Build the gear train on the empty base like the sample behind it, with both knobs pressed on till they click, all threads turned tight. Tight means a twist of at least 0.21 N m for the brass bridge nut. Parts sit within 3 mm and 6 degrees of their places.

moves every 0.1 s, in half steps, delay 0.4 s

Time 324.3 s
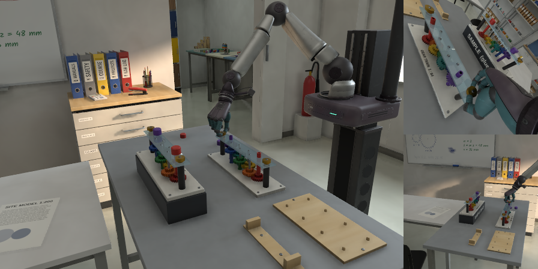C520 R517610552500600501446501416009t518530606i518564607m506545563r490541557l479540552e581495611

R500498500500544500500
R500498500501536502500
R498498501501528502500
R498498501500520500500t508522487i504478487
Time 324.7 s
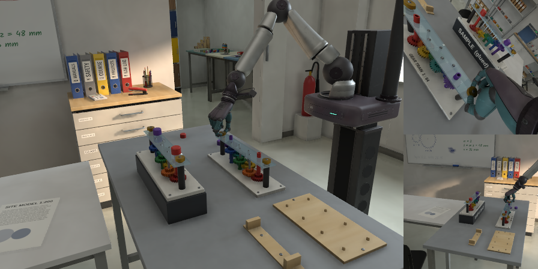C520 R517610551501600500428501430009t514530606i518564607m506545563r490543556l478541551e582491605

R498498501500516500500
R500498503500516500500t509522487
R500498503501516502500
R500498503500516500500
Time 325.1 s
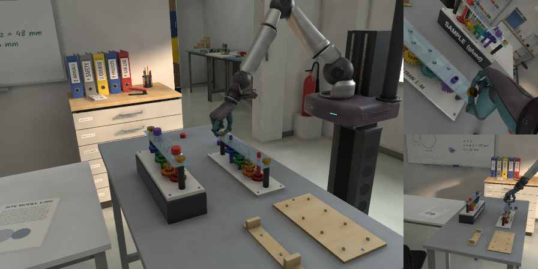C520 R517610551500600500417500444009t512530606i518563607m506545563r490543556l478541551e583488599

R500498503500516500500
R500498503500516500500
R501498502500500500500t510522488i503479488
hold
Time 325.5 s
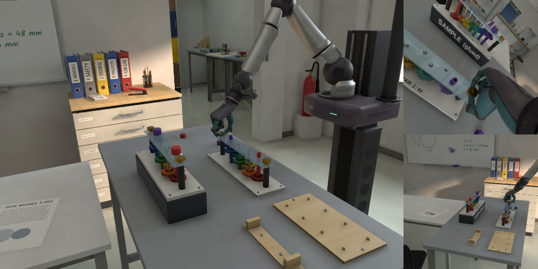C520 R517610551500600500413500451009t512531606i519564607m506545563r490543556l478541551e583487596

hold
hold
hold
Rt509520489i502480489
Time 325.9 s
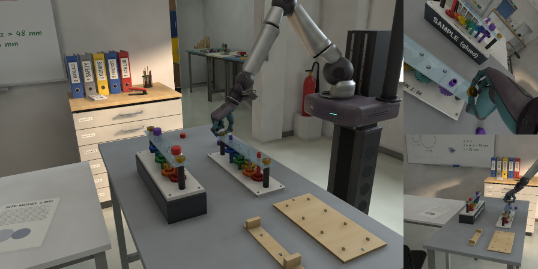C520 R517610551500600500412500453009t513530606i519564607m506545563r490543556l478541551e583486595

R503496500t505510496i501490496
Rt500499500i499500500
Rt499497500i499502500
Rt499495501i499504499
R501498502t501492499i498507499m500499504r500499502l500499502
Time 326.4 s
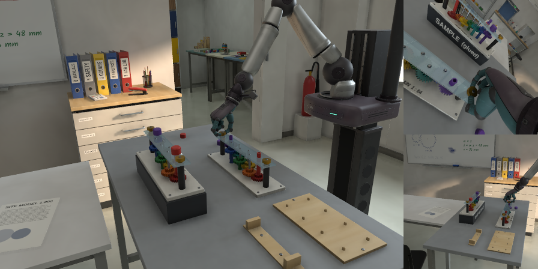C520 R517610551500600500412500452009t514530606i521564608m506545563r490543556l478541551e583486595

Rt503493499i498507499m500500506r500498506l501498505
Rt503497499i498504500m500500506r500499504l500499504
Rt503500500m500500506r500497504
R503490500m500499505r500498504l500500502
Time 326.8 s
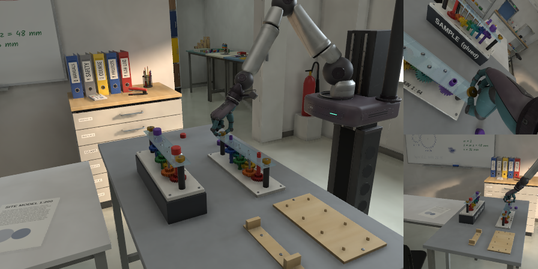C520 R517609551500600500412500453015t513526607i519567608m506545563r490543556l478541551e584486595

R503478500m500499504
R503466500
R501458502m500500501r500501502l500500502
R501462502
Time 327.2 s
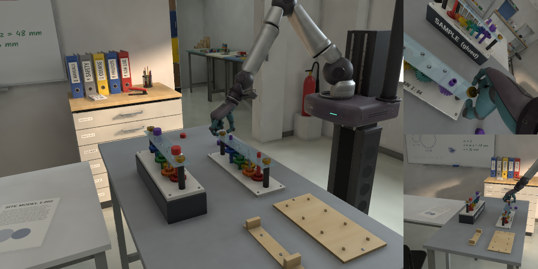C520 R517609551501600500412500453022t516522606i517573607m506544571r490540561l478540555e584486595

R501476502
R503490500l501500501
hold
hold
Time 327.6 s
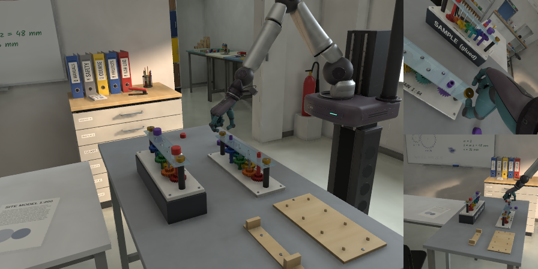C520 R517603551500600500412500453021t516522606i517572608m506543574r490540565l478540558e589482592

R501498502
Rt501498504i499503506m500500504r500500501
Rt501490513i500513515m499502521r500498512l501498506
Rt500477517i501526516m498522542r499507538l501500526
Rt499470512i503528509m498555545r496541554l497523546
Rt499476504i505518502m499554529r497565542l491557540
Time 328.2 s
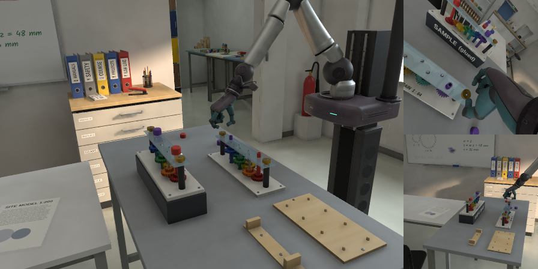C520 R517601551501600500412500453021t516522606i517573608m506543574r490540566l479540559e590481591

Rt498487500i504508500m500537511r499558518l491563518
Rm500519500r500529502l494544497
Rr500512498l500516494
Rm500506499r500505499l501505497
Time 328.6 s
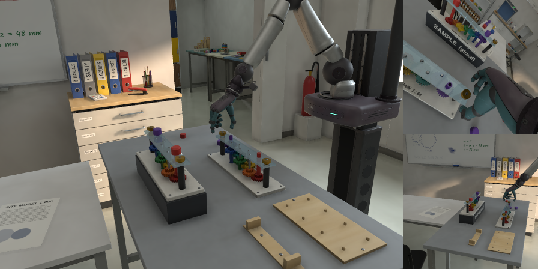C520 R517601551501600500412500453078t517496624i518602624m504577622r488559615l478547597e590481591

hold
Rt500504501i500498501m500497500r500499500l500498501
R503492503t500516501i500488500m500488500r500488500l500489505
R502482509m500488500
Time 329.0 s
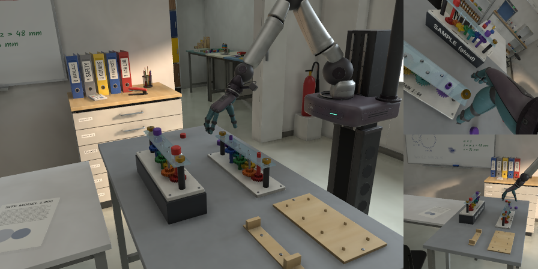C520 R517601551501600500412500453096t515488623i521604625m504605625r487605622l471601604e590481591

R502482530500498500500t500512500i500490499m500488500r500489500l500489503
R502492558500494500500t500511500i500489500m500488500r500489500l501488501
R502506587500492500500t500514500i500487500m500488500r500488500l500489500
R504518604500492500500i500487500m500488500r500489500l500493499
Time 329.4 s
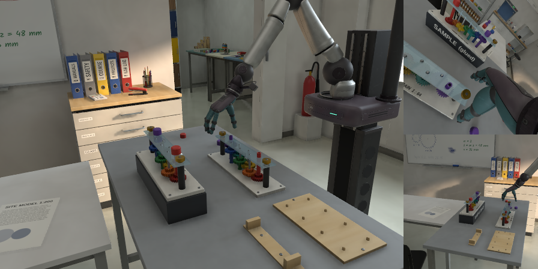C520 R517601551500600500412500453085t515498625i521596626m504599625r487600622l472595607e591480591

R503532610498492501500t500504500i500495500m500489500r500489500l500499499
R505546608498490501500t500502500i500496500m500495500r500495500l500499500
R505562600500492500500t500499500i500499500m499500500r500495500
R505572590500492500500t501516497i500491499m500498499
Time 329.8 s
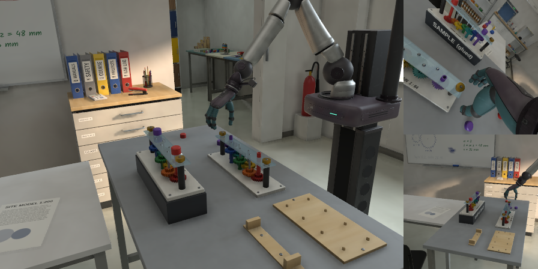C520 R517600562501600500413501450055t515513624i521581625m504584625r487585622l473579610e593482603

R503574566t500502500i500499500m500499500
R503566541t501517497i500491499m500493499
R503544519501498502500t499494501i500503501m500499501
hold
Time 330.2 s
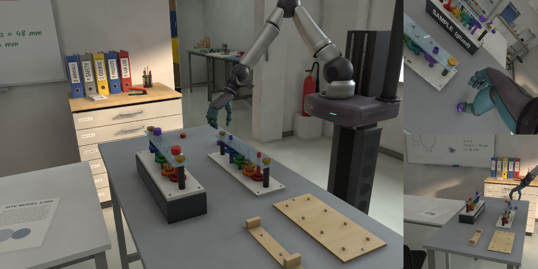C520 R518609581500600500416500445046t515516624i521576625m504578625r487577622l472578609e593492622

hold
Ri500502500m500501500
hold
hold
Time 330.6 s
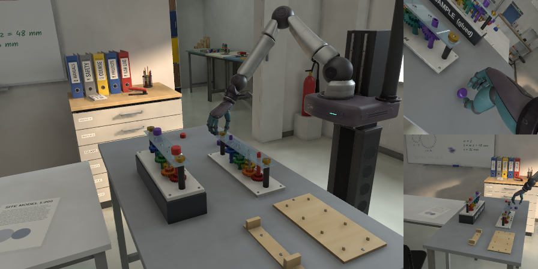C520 R518620589500600500417500444032t515526623i521572625m504574625r487576622l472578609e591501630

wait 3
R498514491
R494528487500502500500
R494540484
R495538491t501506500i500494500m500494500r500494500l500495500
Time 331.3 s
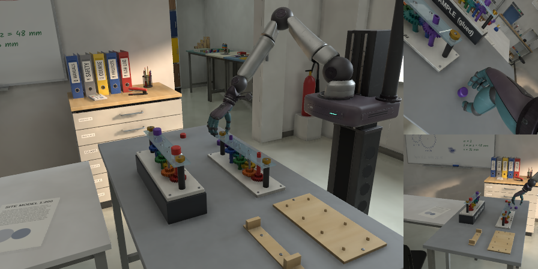C520 R518620589500600500417500444042t514519624i521575626m504575625r487576622l472578609e591501630

R500528494t501512500i500488500m500488500r500487500l500489500
Rt501506500i500494500m500494500r500494500l500494500
R502504499t500507499i500496499m500498499r500494500l500494500
Rt501515496i500493498m500498499r500497500l500496500
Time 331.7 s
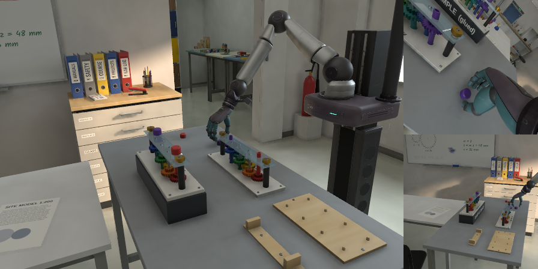C520 R517626587500600500417500444040t515520624i521574626m504574625r487575622l472577609e587505631

Rt502524492i499488496m500494498
Ri499487496
Rt502521493i499485496m501492498r500498500l500498500
R503494500m501492497
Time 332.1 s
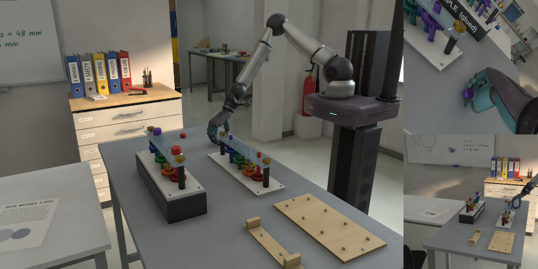C520 R516628586500600500417500444024t515528624i521567625m504568625r487565622l472568609e586507631

R503474497
R503450495
R505424478502498499500
R509412458502498496500
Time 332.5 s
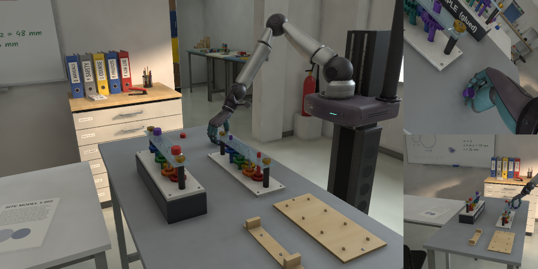C520 R516628586500600500417500444022t515530624i521567625m504568625r487563622l472565609e586507631

R513410434503496495500
R516416416504496492500
R517422405506494492500
R517428399506494492500e517432371
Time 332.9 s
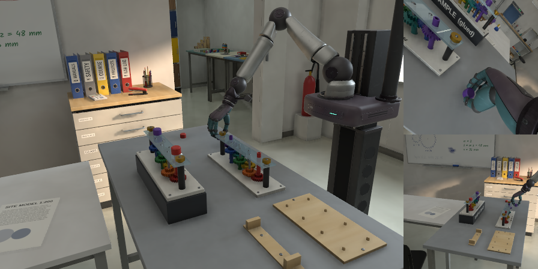C520 R517617583501600501417501444022t515530624i521566625m504567625r487562622l472564609e589497624

R519436395508494491500e521444373
R518442394507494489500e523456381
R518452391507494489500e519468392
R518462394505494491500
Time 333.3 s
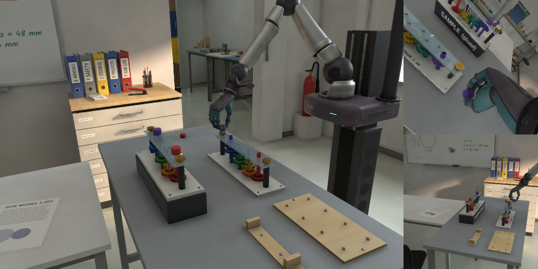C520 R520602567505600504419507441022t515530624i521566625m504567625r487562622l472564609e592483604

R516484411505494493500
R513506434505496496500
R508526462503498497500
R504534483
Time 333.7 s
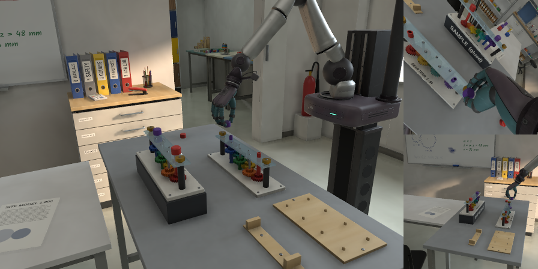C520 R523594548512599508422514439022t515530624i521566625m504567625r487562622l472564609e596476584

R502526496
R503514500
hold
hold
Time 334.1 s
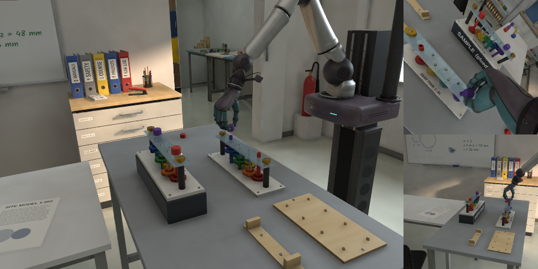C520 R525596539514598511424517438022t515530624i521566625m504567625r487562622l472564609e593477577

hold
hold
hold
R501498504
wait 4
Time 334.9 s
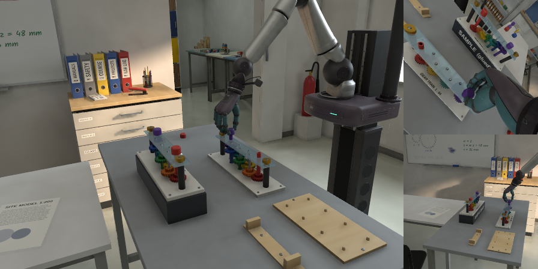C520 R525598539514598511424517438022t515530624i521566625m504567625r487562622l472564609e592478577

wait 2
R500502500
R499506498
R500508497498500501500
R500510497
R503510500
R505508503
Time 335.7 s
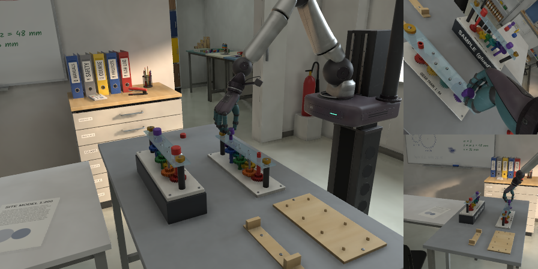C520 R525599539514598511424517438022t515530624i521566625m504567625r487562622l472564609e591478577

R509504508498500501500
R511502509492500509500
R511502509487500516500
R508500509483500520500
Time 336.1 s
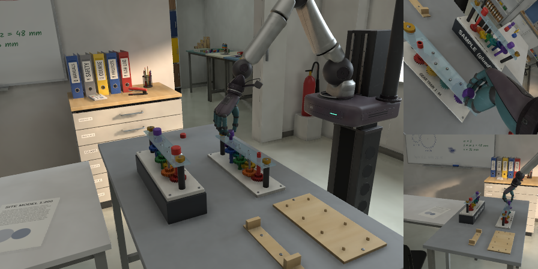C520 R524601538513599510424517437022t515530624i521566625m504567625r487562622l472564609e590479578

R508500506484500518500
R504504505490500513500
R501508502495500507500
R500512500
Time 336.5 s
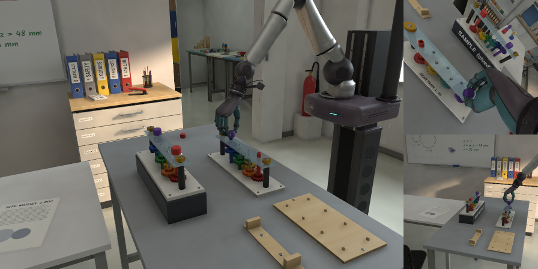C520 R525601539507600505423509437022t515530624i521566625m504567625r487562622l472564609e590480587

R502512499
hold
hold
hold
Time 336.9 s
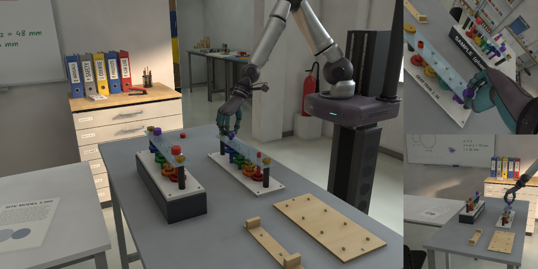C520 R526602540500600500423499437022t515530624i521566625m504567625r487562622l472564609e588482594

Rt502515495i500490497m500494498
Rt500504499i500497499m500498499
Rt500499500i500501500m500501500r500501500l500501500
Rt500497500i500504500m500504500r500504500l500504500
Rt500497500i500504500m500504500r500505500l500505500
hold
R501498502t500497500m501500500r500507500l500506500
R501494502m500499500r500505500
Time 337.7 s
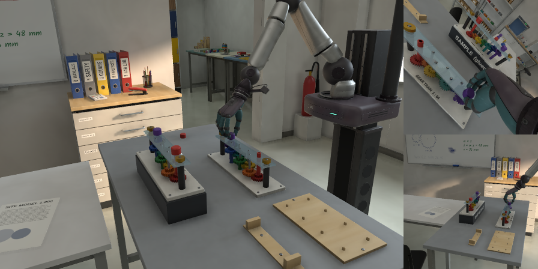C520 R525603539500600499423499437025t515528624i521568625m504568625r487563622l472565609e588483594

R501490502t500498500
R501482502t500498501
R503478500t500506501i500493500m500494501r500492500l501493500
R503478500r500494500l500494500
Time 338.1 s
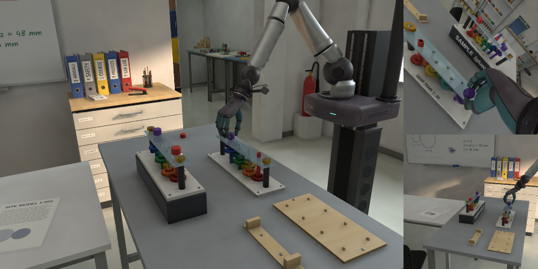C520 R525603539500600499423499437031t515525624i521571625m504571625r487570622l472571610e588483594

R501484502t501508498i500496499m500498499r500494499l500494500
Rt500505500i500495500m500495500r500494499l500495500
R500498500i500496500m500495500l500494500
R503508500m500496501r500496500
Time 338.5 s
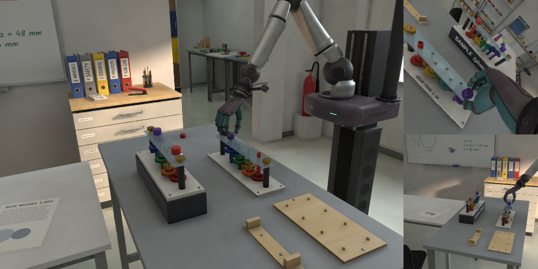C520 R525600539500600499423499437027t515526625i521568625m504568625r487568622l472570610e590481594

R503518500t500502500m500499500
R504524502t501507498i500497499m500498499r500496500l501497500
R504528502
R504534502t501505498
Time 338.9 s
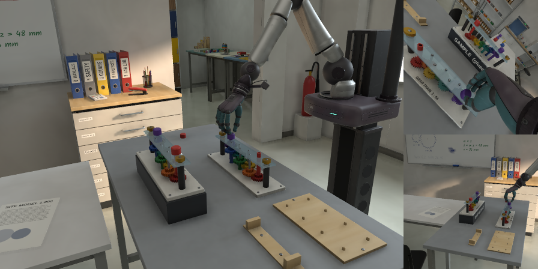C520 R525599539500600499423499437015t515532625i521562625m504562626r487561621l472563610e591481593

R504538502t501506498
R504538502
R505530503t500505500i499498500m500498500
R505508503t500502500i500499500m500499500
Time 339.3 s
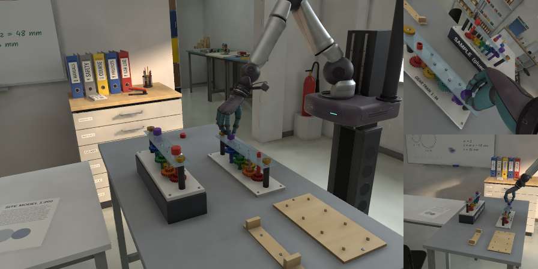C520 R525601539499600499423498437015t515533624i522562625m504564626r487557621l473560610e589482594

R505488503t500499500i500501500m500501500r500502500l500502500
R504484502t500496500i500503500m500503500r500504500l500504500
Rt500494500i500506500m500506500r500507500l500507500
R503498500t500492501i500508501m500507500r500512500l500510500
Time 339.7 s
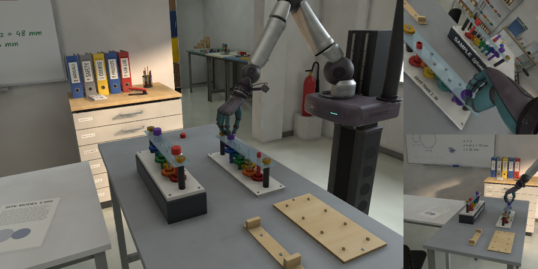C520 R525601539498600499423498437015t515532623i521562625m503564625r487557621l473559610e589482594

R501508502r500511500l500510500
R501518502t500496500l500508500
R501520502t500506500i499494500m501494500r500496500l500496500
R503518500t500506500m501494500r500496500l500496500
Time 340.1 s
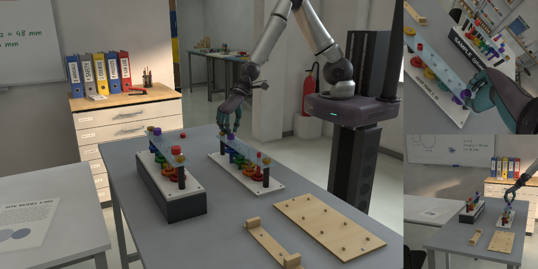C520 R525599539500600499423499437024t515528624i521566625m503568626r487562621l473564610e591481593

R503512500i500493500m500494500r500496500
Rt500501500i500497499m500499499r500494500l500494499
Rt501511497i500493498m500497499
Rt502521493i499489496m500495498
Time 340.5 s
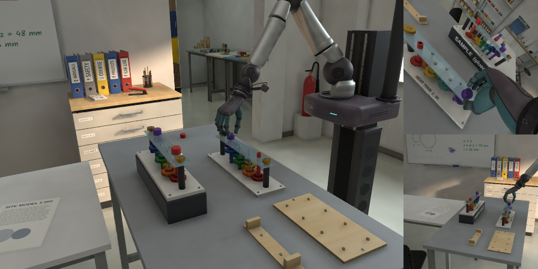C520 R525602539500600499423499437027t515526624i521568626m504569626r487568621l473570610e588483594

Rt503525491i499486496m500493498l500499500
Ri499486495
Ri499484495m501492497r500499500l500499500
R503496503m501491497
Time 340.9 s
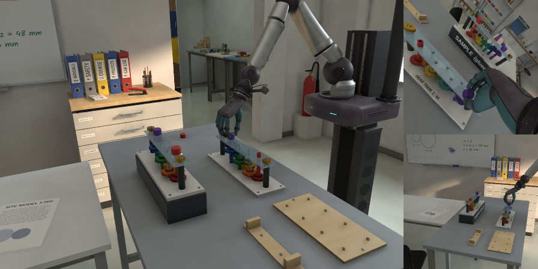C520 R525603539499600499423499436023t515528624i521566626m504567625r487562621l473563609e588483594

R503490503
R503486503
R501484502
R501500502
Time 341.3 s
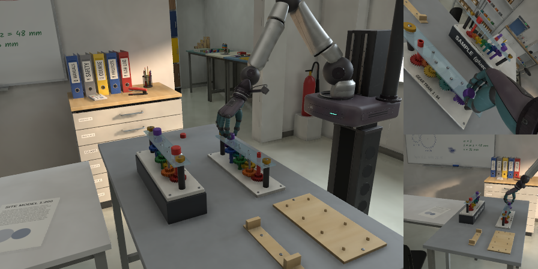C520 R525603539500600499423499436022t515530624i521566626m503567625r487560621l472562609e588483594

R501500502
hold
hold
hold
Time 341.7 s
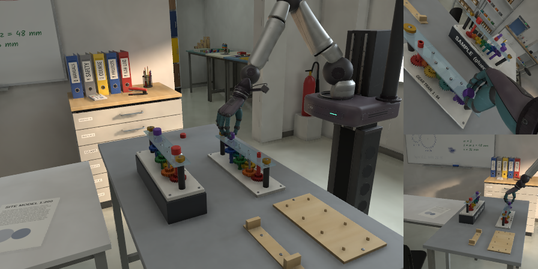C520 R525602539500600499423500436022t515530624i521566626m504567626r487560621l472562609e589482594

Rt501522492
hold
R503500503
R503502503t501518494i499487496m501493497
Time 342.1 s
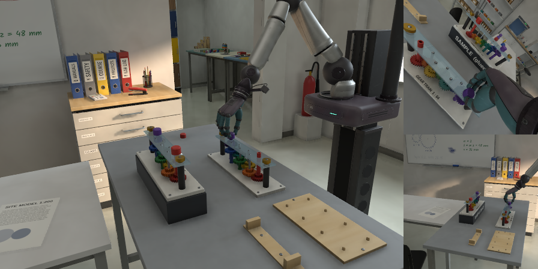C520 R525603539500600499423499437022t515530624i521566626m504567626r487560621l472562609e588482594

Rt500507498i500495499m500497499
Rt500499500i500501500m500501500r500501500l500501500
R501502502t500497500i500503500m500503500r500503500l500503500
Rt500495500i500505500m500505500r500506500l500506500
Rt500494500i500505499m500505499r500510500l500511500
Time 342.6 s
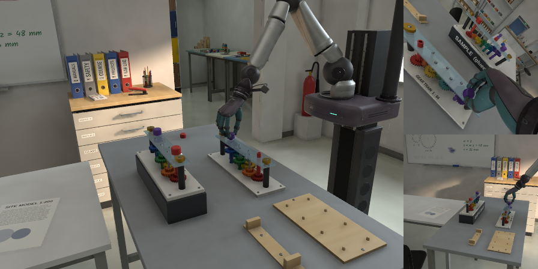C520 R525603540500600499423499437022t515530624i521566626m504568626r487560621l472562609e588483595

Ri500503500m500502500r500509500
Ri500501500m500499500
R503496500i500499500
R503476500
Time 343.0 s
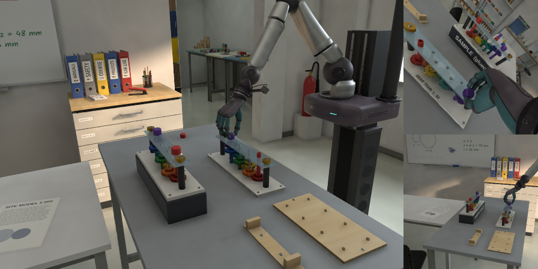C520 R525603540500600499423499437030t515526624i521570626m504572626r487564621l472566609e588483595

R501450502t500496501i500503500m500503500r500504500l500504500
R496436511500502500500
R488440523
R472462547
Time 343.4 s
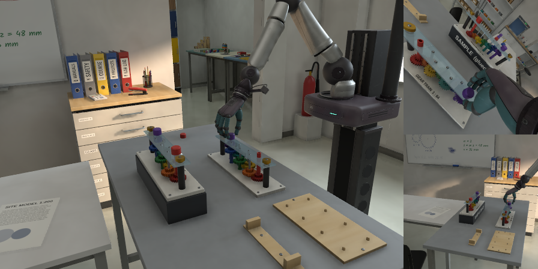C520 R525603540500600499423499437035t515522624i521572626m504572625r487572621l472574609e589482594

R454488570500502500500
R441510591
R436524601500504500500
R432530606500504500500
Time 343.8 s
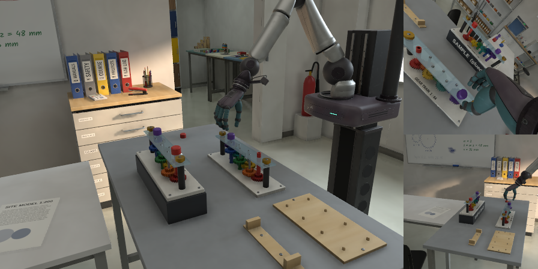C520 R524593542500600499422499437041t515519625i521575626m504575625r487575621l472577609e596478594

R433532603500504500500
R433532603500504500500
R433532603
R434532605501504502500
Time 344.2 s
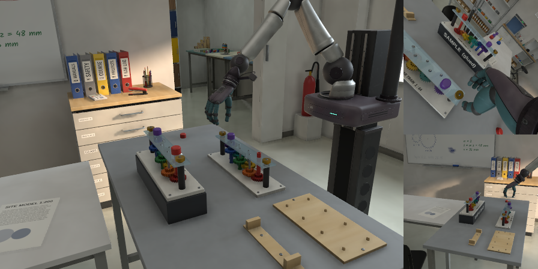C520 R513595558500600500421500438041t515519625i521575626m504575625r487576621l472577609e591484605

R434532605501504502500
R433532603501504502500
R433532603500504500500
R433532603500504500500
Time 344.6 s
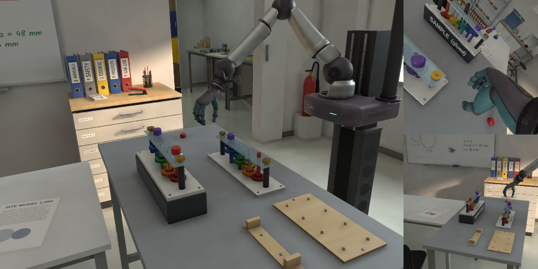C520 R501601576500600499420500440041t515519625i521575626m504575625r487576621l472577609e585494615

R434532602
R436536598501504502500
R441542591
R457548567
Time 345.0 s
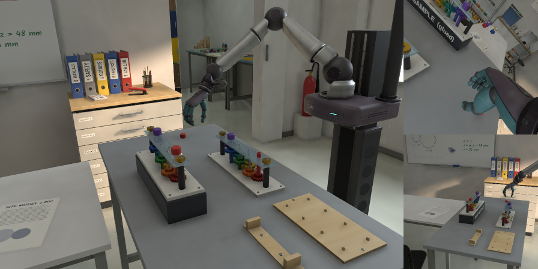C520 R488607595500600499418500442041t515519625i521575626m504575625r487576621l472577609e579506622

R475550542501502502500
R489534517
R497516505
hold
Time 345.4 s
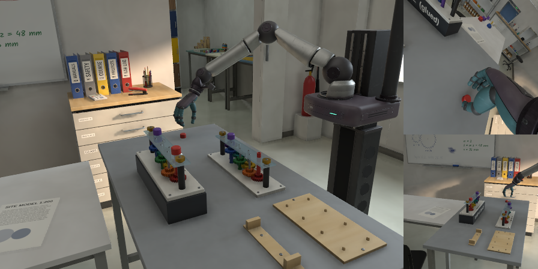C520 R476614613500600500417500444041t515519625i521575626m504575625r487576621l472577609e573520627

hold
hold
hold
hold
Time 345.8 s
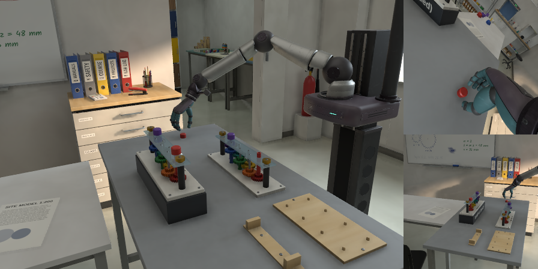C520 R474620616500600500417500444041t515519625i521575626m504575625r487576621l472577609e571525627

R503496497
hold
R503496497
hold
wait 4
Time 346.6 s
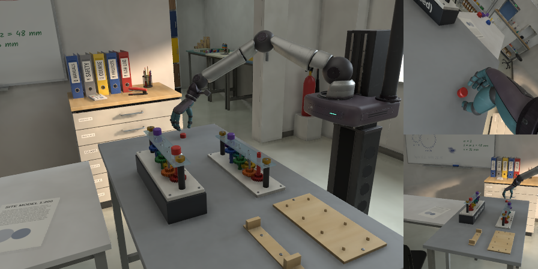C520 R474620616500600500417500444041t515519625i521575626m504575625r487576621l472577609e571524627

R501512492
R497528487
R497540484
R498538491t500508500i500493500m500494500r500494500l500493500
R500526494500500500500t500505500i500498500m501499500r500493500l500494500
R502514499t501513498i500494499m501497499r500493500l500494500
Rt500506500i500494500m500494500r500495500l500495500
